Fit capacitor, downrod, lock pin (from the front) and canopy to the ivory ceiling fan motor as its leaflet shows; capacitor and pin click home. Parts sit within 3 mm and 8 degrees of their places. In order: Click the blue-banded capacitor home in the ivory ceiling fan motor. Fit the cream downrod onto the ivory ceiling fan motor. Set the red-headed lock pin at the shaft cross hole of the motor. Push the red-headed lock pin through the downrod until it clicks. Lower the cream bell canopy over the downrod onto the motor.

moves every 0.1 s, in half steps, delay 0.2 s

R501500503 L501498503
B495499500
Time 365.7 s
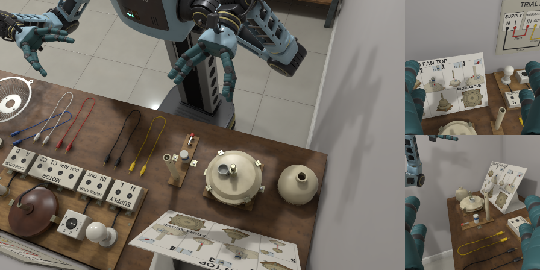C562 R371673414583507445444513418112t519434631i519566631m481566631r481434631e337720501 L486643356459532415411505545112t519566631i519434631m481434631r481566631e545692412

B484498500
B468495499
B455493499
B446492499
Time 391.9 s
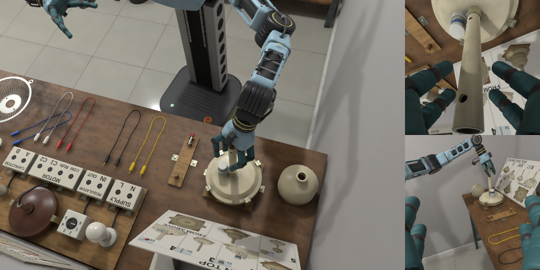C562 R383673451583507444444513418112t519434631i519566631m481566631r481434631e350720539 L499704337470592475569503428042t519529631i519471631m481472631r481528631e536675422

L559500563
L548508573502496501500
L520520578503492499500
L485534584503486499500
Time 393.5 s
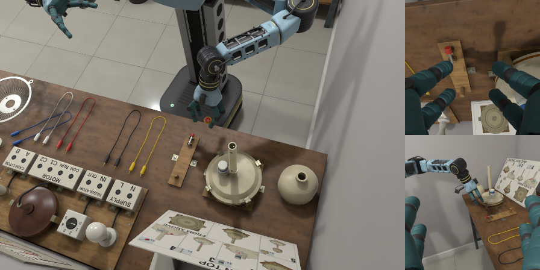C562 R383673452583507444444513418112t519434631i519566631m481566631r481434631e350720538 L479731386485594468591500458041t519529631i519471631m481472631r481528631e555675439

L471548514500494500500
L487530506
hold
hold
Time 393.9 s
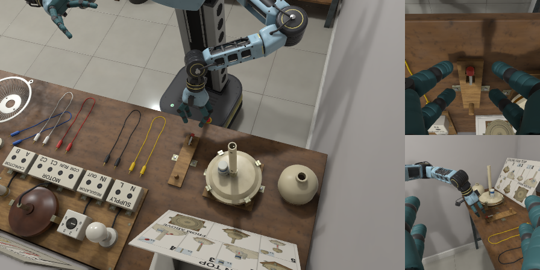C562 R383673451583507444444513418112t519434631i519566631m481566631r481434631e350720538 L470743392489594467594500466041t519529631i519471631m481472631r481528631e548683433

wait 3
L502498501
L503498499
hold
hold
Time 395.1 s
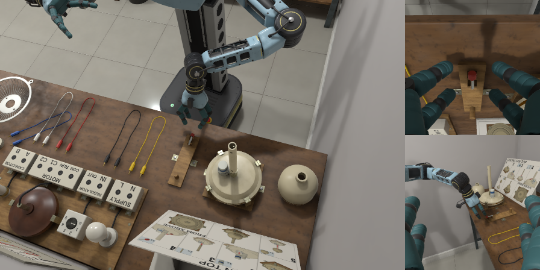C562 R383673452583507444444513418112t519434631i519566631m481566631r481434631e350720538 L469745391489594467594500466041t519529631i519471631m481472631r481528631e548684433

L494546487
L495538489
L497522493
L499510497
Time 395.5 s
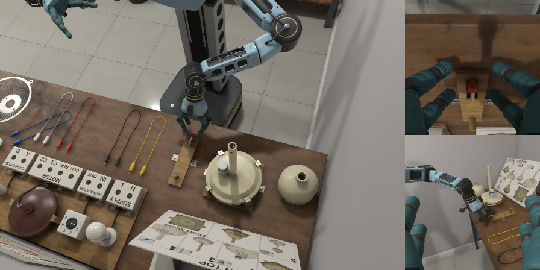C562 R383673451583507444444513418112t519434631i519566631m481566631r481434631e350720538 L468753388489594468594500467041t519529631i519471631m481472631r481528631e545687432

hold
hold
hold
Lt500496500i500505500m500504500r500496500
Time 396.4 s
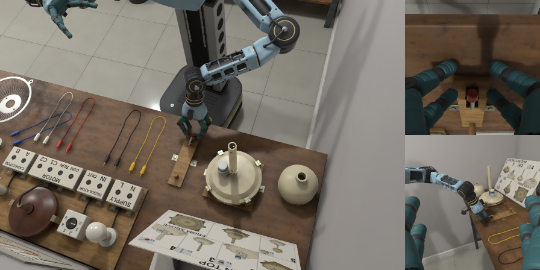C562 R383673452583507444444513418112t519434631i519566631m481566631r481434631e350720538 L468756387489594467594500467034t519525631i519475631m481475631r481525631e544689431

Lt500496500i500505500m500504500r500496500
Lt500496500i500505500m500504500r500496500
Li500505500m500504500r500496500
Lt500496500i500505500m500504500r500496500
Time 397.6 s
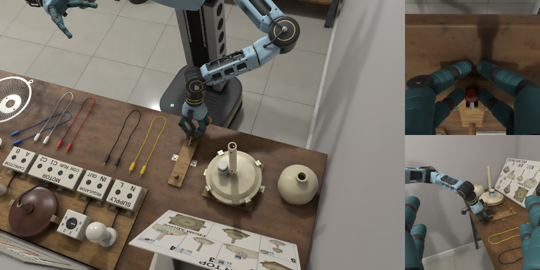C562 R383673452583507444444513418112t519434631i519566631m481566631r481434631e350720538 L468756387489594467594500467004t519512631i519492631m481483631r481513631e544689431

Lt500496500
Lt500496500
Lt500499499i500504498m500503499r500497499
Lt500497498i500507497m500505499r500494498
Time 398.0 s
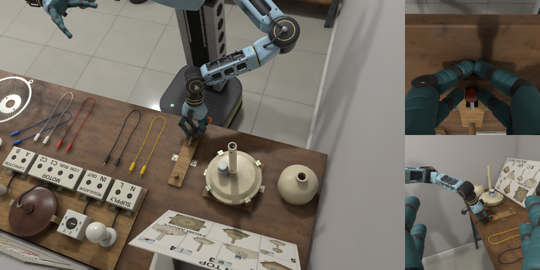C562 R383673452583507444444513418112t519434631i519566631m481566631r481434631e350720538 L468756387489594467594500467000t519508631i519494632m481483631r481514631e544689431

L502488501t500497500i500502499m500504500r500495500
L502468501m500500501r500501500
L512446496t500498499i500505498m500503499r500497499
L530432487t500498498r500496498
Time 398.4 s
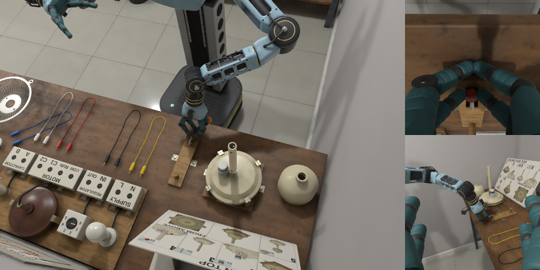C562 R383673451583507444444513418112t519434631i519566631m481566631r481434631e350720538 L468756387489594468594500467000t519507631i519495631m481485630r481512631e544689431

L555432472t500496498i500509497m500506498r500494498
L576440462m500505499
L591450453
L603458446
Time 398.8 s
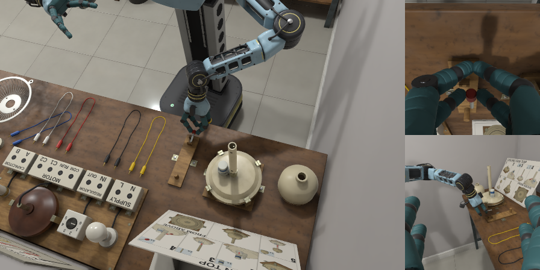C562 R383673452583507444444513418112t519434631i519566631m481566631r481434631e350720538 L472746385489594467594500467000t519507631i519495631m481485631r481512631e548683433

L607462444t500497498i500507497
L609466441
L601468438i500506497
L592470434500498500500
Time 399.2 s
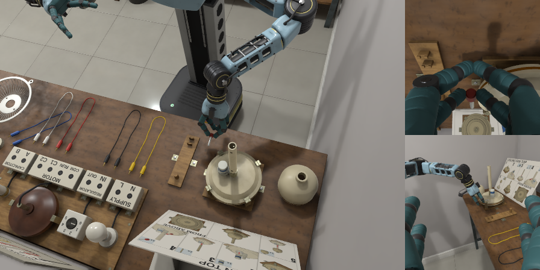C562 R383673452583507444444513418112t519434631i519566631m481566631r481434631e350720538 L489738376488594468594500467000t519507631i519495632m481485631r481512631e556674440

L571476437
L544484445
L519492460t500497499
hold
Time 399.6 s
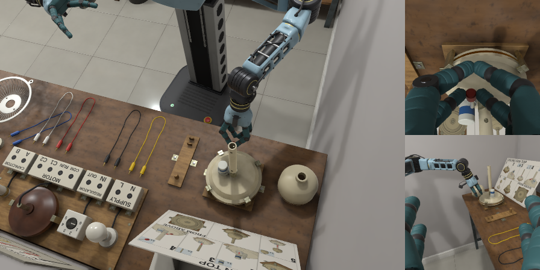C562 R383673452583507444444513418112t519434631i519566631m481566631r481434631e350720538 L506733365488594468594501467000t519508631i519495631m481485631r481512631e558671443

hold
Li500505497
L501496503
Lt500498498
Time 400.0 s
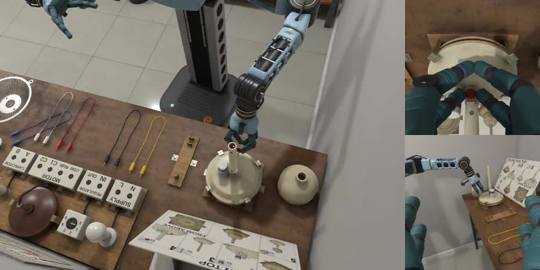C562 R383673451583507444444513418112t519434631i519566631m481566631r481434631e350720538 L509732360488594468594501467000t519508631i519495631m481485631r481512631e557673441

Lt500498499
L499498497494504501500t500498499i500504498
L500498493488506504500i500504498
L499500487488506504500
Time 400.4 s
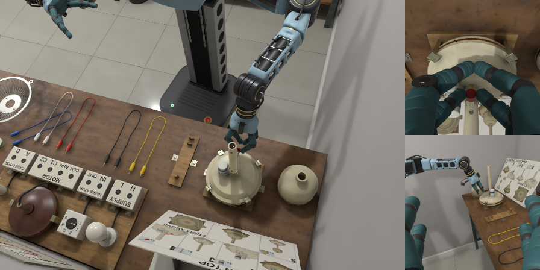C562 R383673451583507444444513418112t519434631i519566631m481566631r481434631e350720538 L509732360489594468595500467000t519508631i519495631m481485631r481512631e557672441

L494500484491504503500
L492500480
L490498479
L494498487
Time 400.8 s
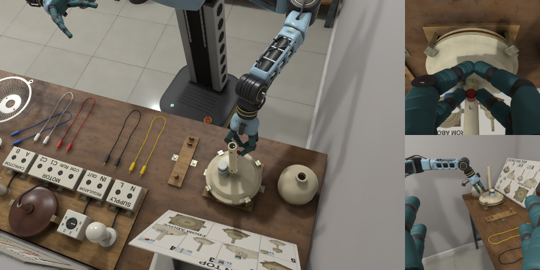C562 R383673452583507444444513418112t519434631i519566631m481566631r481434631e350720538 L508732357486592462593500464000t519508631i519495631m481485631r481512631e557672442

hold
Lt500498499
hold
L499498502
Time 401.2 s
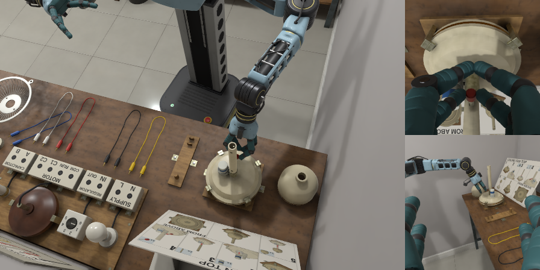C562 R383673451583507444444513418112t519434631i519566631m481566631r481434631e350720538 L507732354485591462593500464000t519508631i519495631m481485631r481512631e556674440

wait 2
Li500503498
Lt500503500i500498499m500502499r500498499
Lt500510501i500488501m500497500r500505500
Lt500515501i500482501m500494500r500509500
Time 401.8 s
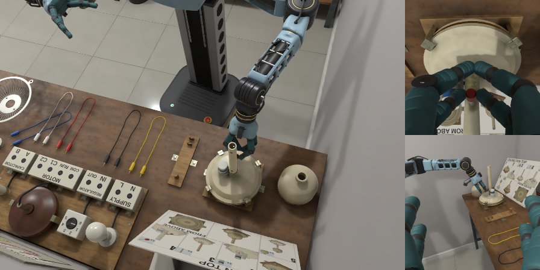C562 R383673452583507444444513418112t519434631i519566631m481566631r481434631e350720538 L507732354486591462593500464000t519508630i519495631m481485631r481512631e556674440

Lm500494500r500509500
hold
Lt500502500i500496500m500498500
Lt500500499r500501500
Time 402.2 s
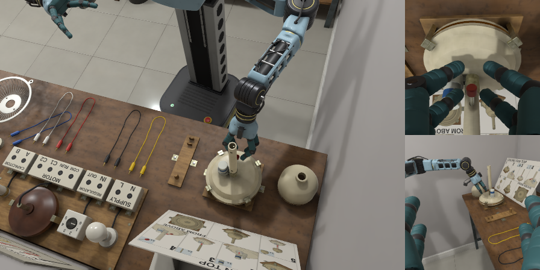C562 R383673451583507444444513418112t519434631i519566631m481566631r481434631e350720538 L507732354485591462593500464024t519521631i519481631m481481631r481518631e556674440

L502498504i500500499
L506498513504498498500t500499500i500501500
L511498527508496496500
L522498529511494495500i500501500
L529498522509496497500t500499500i500501500
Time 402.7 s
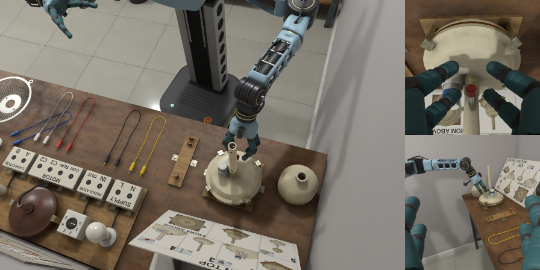C562 R383673451583507444444513418112t519434631i519566631m481566631r481434631e350720538 L508732355486592462593500464029t519523631i519477631m481479631r481521631e556674440

L527498503t500499500
L521498487
L507498476
L497498472
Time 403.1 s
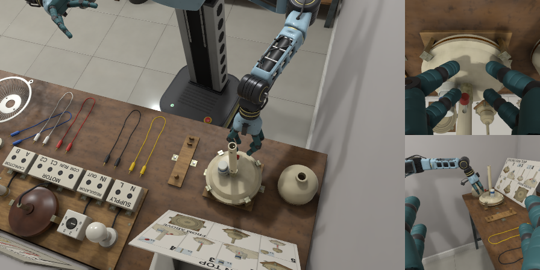C562 R383673452583507444444513418112t519434631i519566631m481566631r481434631e350720538 L512732358489594467594500467027t519522631i519478631m481479631r481521631e557672442

L490498472
L488496468498498499500
L483498460
L484504463
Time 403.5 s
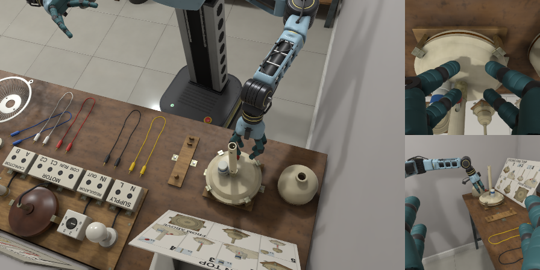C562 R384673452583507445444513418112t519434631i519566631m481566631r481434631e350720538 L513732355489594468594500466027t519521631i519479631m481479631r481521631e555674439

Lm500498502
L491506474
L501504506
L509504526m500498502
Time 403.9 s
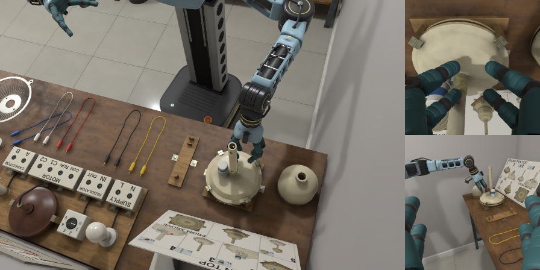C562 R384673453583507444444513418112t519434631i519566631m481566631r481434631e350720538 L511731351489594468594500466027t519521631i519479631m481480630r481521631e552677436

L515504539
L518498545
L512494537m500501499
Lm500501499
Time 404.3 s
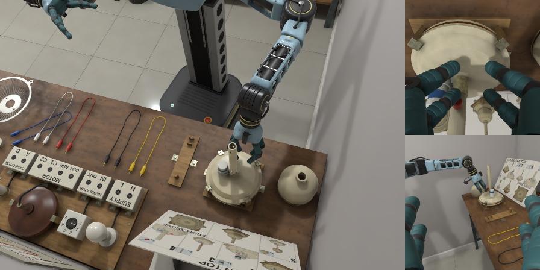C562 R383674451583507444444514418112t519434631i519566631m481566631r481434631e350720538 L512733353489594467594499467027t519521631i519479631m481478632r481521631e554675438

L500498507502500501500
hold
hold
L508490517t500506500i500494500m500494500r500506500
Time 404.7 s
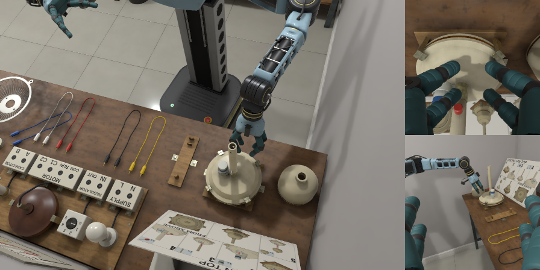C562 R383673452583507444444513418112t519434631i519566631m481566631r481434631e350720538 L513732357489594467594499467027t519521631i519479631m481479631r481521631e557672441

L519478529497498501500t500509500i500491500m500490500r500509500
L539468531489494502500
L563464520481488507500e536448562
L581464501473482508500e534452568
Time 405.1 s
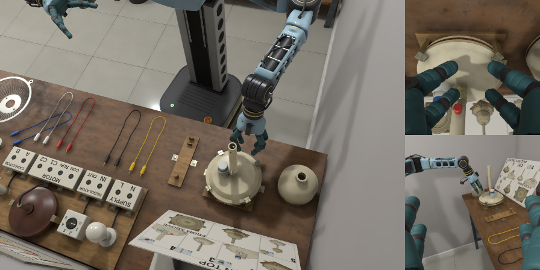C562 R383673451583507444444513418112t519434631i519566631m481566631r481434631e350720538 L514731359489594467595500468035t519526631i519475631m481475631r481525631e559670443

L591468486469478511500
L593474473466476508500r500501500
L593478466464474507500
L591482460462476506500
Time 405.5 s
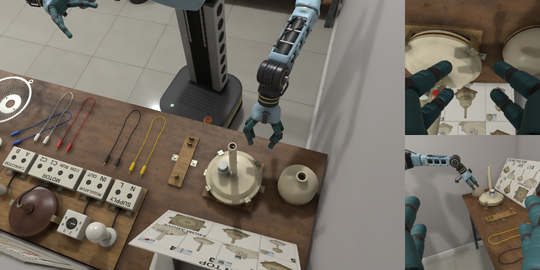C562 R383673452583507444444513418112t519434631i519566631m481566631r481434631e350720538 L527725360489588453597500477044t519530631i519470631m481469631r481530631e564662454

L589486456463476504500
L581496451465478503500
L570504446470480502500
L546514449478486500500
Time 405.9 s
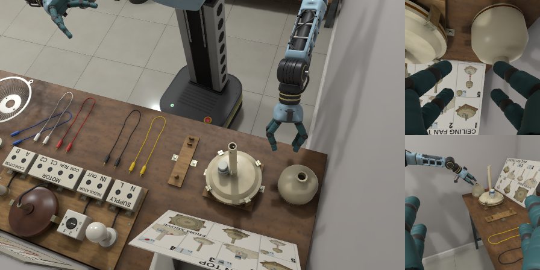C562 R383673451583507444444513418112t519434631i519566631m481566631r481434631e350720538 L543722353494575434600500491044t519530631i519470631m481469631r481530631e566658460

L527518460
L510512478
hold
hold
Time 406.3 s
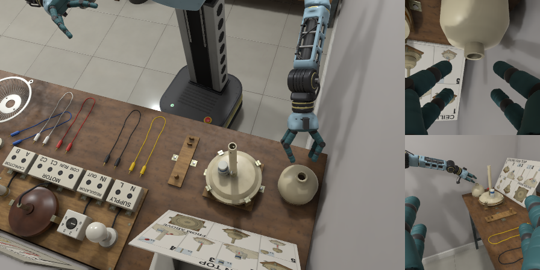C562 R383673451583507444444513418112t519434631i519566631m481566631r481434631e350720538 L553723344500565424600500500044t519530631i519470631m481469631r481530631e565661457

L499498502
hold
L498500499
L499510487497500501500
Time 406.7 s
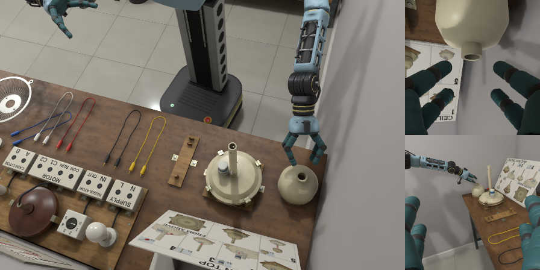C562 R383673452583507444444513418112t519434631i519566631m481566631r481434631e350720538 L554724343501565424600500501044t519530631i519470631m481469631r481530631e565662456

L499522473
L498532460
L498538456
L499534458
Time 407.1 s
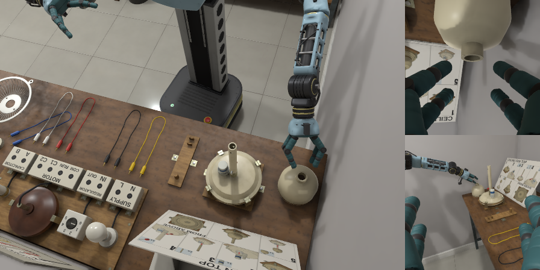C562 R383673452583507444444513418112t519434631i519566631m481566631r481434631e350720538 L553726340501564423600500501044t519530631i519470631m481469631r481530631e564664454

L499528466
L499516480
hold
hold
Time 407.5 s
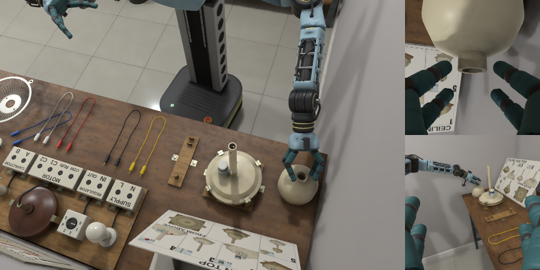C562 R383673451583507444444513418112t519434631i519566631m481566631r481434631e350720538 L553732333500564423600500501044t519530631i519470631m481469631r481530631e560670446

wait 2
L499498502
hold
Lt500495500i500505500m500505500r500495500
hold
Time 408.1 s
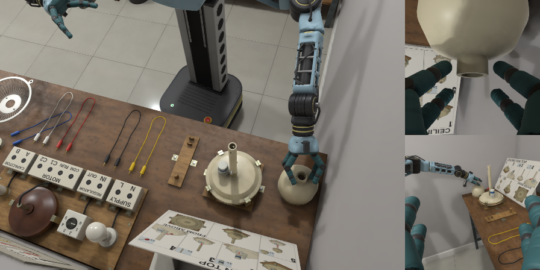C562 R383673451583507444444513418112t519434631i519566631m481566631r481434631e350720538 L553733331501564423600500501044t519530631i519470631m481469631r481530631e560671445

Lt500495500i500505500m500505500
Lt500495500i500506500m500505500r500495500
Lt500495500i500506500m500505500r500495500
Lt500495500i500506500m500505500
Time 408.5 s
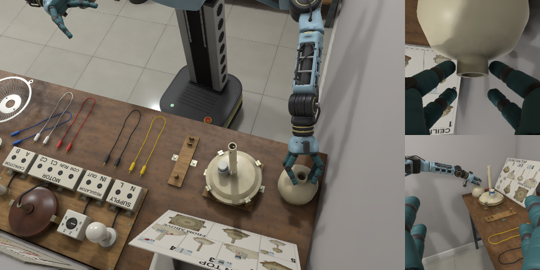C562 R383673451583507444444513418112t519434631i519566631m481566631r481434631e350720538 L553733331501564423600500501035t519525631i519474631m481474631r481526631e560671445

Lt500500499i500501500m500505500r500495500
Lt500500499m500505500r500496500
Lm500505500r500495500
Lm500505500r500496500
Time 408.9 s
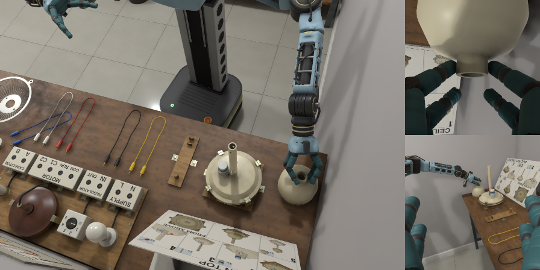C562 R383673451583507444444513418112t519434631i519566631m481566631r481434631e350720538 L553733331501564423600500501032t519524631i519476632m481479631r481521631e560671445

Lt500500501m500505500r500496500
Lm500505500r500496500
Lm500505500r500496500
Lt500500499m500505500r500496500
